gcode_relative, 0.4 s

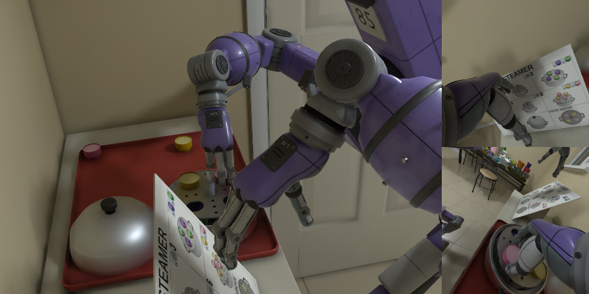R 414 -249 102, 0 0 -100, 34 94 0, 42, tips 15 18 125, 24 75 126, 6 75 125, -10 42 56. L 520 143 275, 0 0 -100, -100 0 0, 96, tips 15 12 123, 21 -106 124, 4 -106 125, -13 -107 122. Base. Camera 738 577 693, -31 -80 -51, -91 40 -7

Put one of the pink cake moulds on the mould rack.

T1 G91 G1 X-0.3 Y-2.0 Z23.8 A0.0 B0.0 C-0.5 S56.1
T1 M100 (thumb) -0.1 -7.8 0.2
T1 M100 (index) 0.1 8.5 0.1
T1 M100 (middle) 0.1 7.6 0.2
T1 M100 (ring) 0.0 -0.5 5.0
